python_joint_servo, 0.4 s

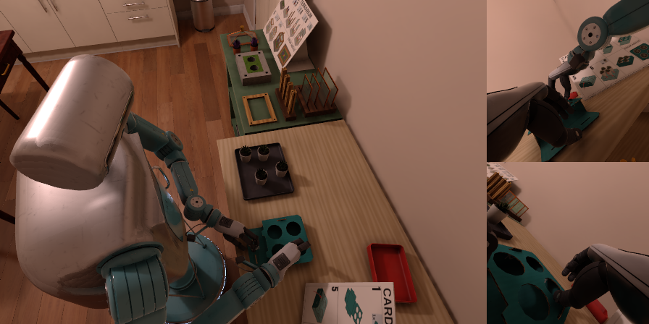R joints -15 21 2 128 18 -30 3, 450 -254 69, 59 11 -80, 79 14 60, 30, tips 15 25 125, 21 69 125, 4 69 125. L joints 32 13 -89 106 -42 -42 85, 316 -173 32, 30 -59 -75, -64 46 -62, 30, tips 15 -25 124, 21 -69 126, 4 -69 125. Torso joints 315. Base. Camera 220 -385 917, 21 50 -84, 91 -42 -2
right.servo_j([-0.270, 0.374, 0.029, 2.228, 0.308, -0.519, 0.060])
right.gripper.move(0.030)
right.move_thumb(0.015, 0.025, 0.125)
right.move_index(0.021, 0.069, 0.125)
right.move_middle(0.004, 0.069, 0.125)
left.servo_j([0.554, 0.226, -1.547, 1.842, -0.726, -0.739, 1.484])
left.gripper.move(0.030)
left.move_thumb(0.015, -0.025, 0.124)
left.move_index(0.021, -0.069, 0.126)
left.move_middle(0.004, -0.069, 0.125)
torso.move(0.315)
base.move(0.000, 0.000, 0.000)

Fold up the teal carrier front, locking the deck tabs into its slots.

right.servo_j([-0.274, 0.372, 0.024, 2.213, 0.308, -0.511, 0.057])
right.gripper.move(0.047)
right.move_thumb(0.016, 0.007, 0.125)
right.move_index(0.021, 0.070, 0.125)
left.servo_j([0.565, 0.212, -1.528, 1.792, -0.719, -0.701, 1.497])
left.move_thumb(0.015, -0.024, 0.124)
left.move_index(0.021, -0.070, 0.126)
